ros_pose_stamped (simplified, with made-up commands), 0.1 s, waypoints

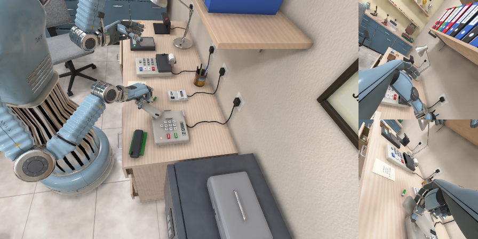R 486 45 101, 20 -8 -98, 49 87 2, 34, tips 16 63 127, 25 114 127, 6 113 127, -10 64 58, -22 63 51. L 447 236 331, 97 12 -23, 16 -97 16, 108, tips 16 -23 126, 25 -155 127, 7 -155 127, -11 -156 122, -28 -156 103. Camera 622 -536 759, 5 61 -79, 99 7 11
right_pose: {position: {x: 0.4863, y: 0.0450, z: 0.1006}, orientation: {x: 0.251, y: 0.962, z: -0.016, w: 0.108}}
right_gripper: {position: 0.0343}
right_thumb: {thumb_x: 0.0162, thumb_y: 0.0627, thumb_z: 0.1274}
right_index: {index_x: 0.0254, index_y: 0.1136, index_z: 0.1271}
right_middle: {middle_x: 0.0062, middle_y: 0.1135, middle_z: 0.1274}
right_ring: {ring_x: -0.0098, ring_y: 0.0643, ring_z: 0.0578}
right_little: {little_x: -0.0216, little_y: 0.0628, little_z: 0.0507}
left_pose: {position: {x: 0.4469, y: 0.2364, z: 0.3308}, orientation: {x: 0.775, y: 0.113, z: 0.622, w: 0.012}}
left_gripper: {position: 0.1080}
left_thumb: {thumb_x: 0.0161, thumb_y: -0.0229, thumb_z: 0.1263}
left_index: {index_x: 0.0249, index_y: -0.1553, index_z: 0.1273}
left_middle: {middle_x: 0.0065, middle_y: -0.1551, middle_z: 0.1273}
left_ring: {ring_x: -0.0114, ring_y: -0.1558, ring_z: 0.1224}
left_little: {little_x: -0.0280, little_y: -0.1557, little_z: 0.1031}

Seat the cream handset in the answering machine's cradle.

right_pose: {position: {x: 0.5200, y: 0.0412, z: 0.1065}, orientation: {x: 0.102, y: 0.988, z: 0.007, w: 0.115}}
right_gripper: {position: 0.0194}
right_thumb: {thumb_x: 0.0173, thumb_y: 0.0762, thumb_z: 0.1255}
right_index: {index_x: 0.0246, index_y: 0.1038, index_z: 0.1263}
right_middle: {middle_x: 0.0060, middle_y: 0.1041, middle_z: 0.1251}
right_ring: {ring_x: -0.0103, ring_y: 0.0648, ring_z: 0.0578}
right_little: {little_x: -0.0213, little_y: 0.0619, little_z: 0.0509}
left_pose: {position: {x: 0.4466, y: 0.2365, z: 0.3312}, orientation: {x: 0.775, y: 0.113, z: 0.622, w: 0.012}}
